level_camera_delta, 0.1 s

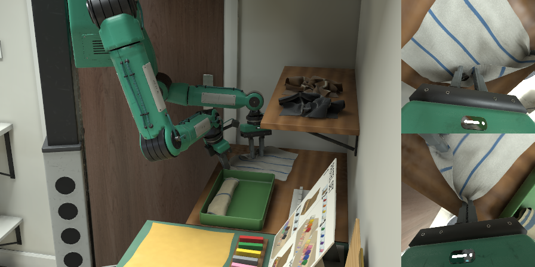R 85 811 1814, 33 93 18, 47 0 -88, 2. L 209 809 1915, 6 98 -17, -97 1 -26, 26. Base. Camera 1629, 0 35 94, 100 1 0

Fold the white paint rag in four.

R500501500500500500498 L499502500 B500500500
